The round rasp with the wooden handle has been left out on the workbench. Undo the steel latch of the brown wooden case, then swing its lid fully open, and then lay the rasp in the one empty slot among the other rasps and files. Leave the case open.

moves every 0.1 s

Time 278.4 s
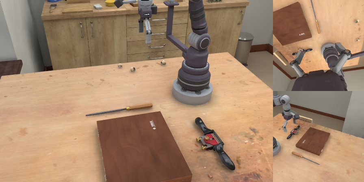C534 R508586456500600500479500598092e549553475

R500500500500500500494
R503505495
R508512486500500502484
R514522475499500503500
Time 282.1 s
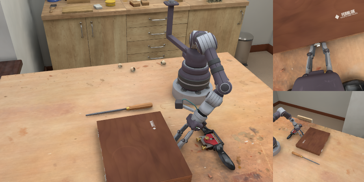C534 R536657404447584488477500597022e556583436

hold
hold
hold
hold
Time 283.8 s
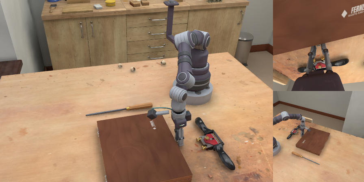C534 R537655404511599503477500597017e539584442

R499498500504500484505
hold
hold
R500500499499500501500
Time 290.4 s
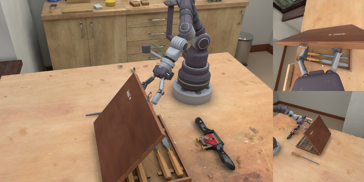C534 R509614408448568449449523583070e542557470

R440480486495500520500
R446488487495500519500
R454494490496500517500
R465498492497500514500
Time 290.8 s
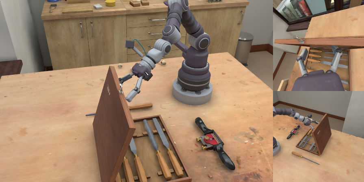C534 R488607403433551446444515582070e535562467

R475499494498500510500
R483500496498500507500
R489500497498500505500
R492501498
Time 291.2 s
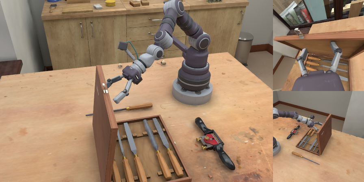C534 R481607402429543445443511582070e532565465

R497501499499501503500
R505501504
R512502511500504503500
R514504524501509504500
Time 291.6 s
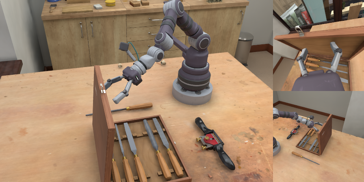C534 R482607403426540445444510582070e532565465

R511506534501514507484
R503507542501517509500
R496507546501518510463
R490505547501519510500
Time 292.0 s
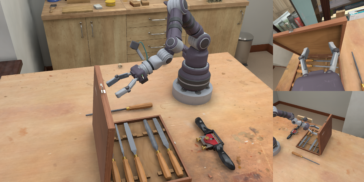C534 R484609415415534459458505591058e535563465

R487504544501518510470
R488502536501515509500
R490501526501511506500e493508496
R494501515
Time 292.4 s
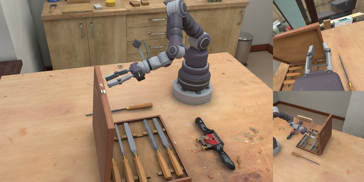C534 R480610427407526475474500597028e534565463

R497500507500503502500
hold
hold
hold
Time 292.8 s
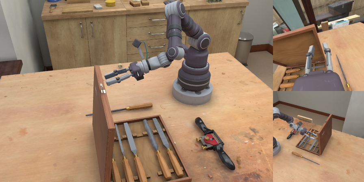C534 R479610429406524477477500597028e533565462

R492500498500501500497
R485499497500501500494
R481499496
R483498496
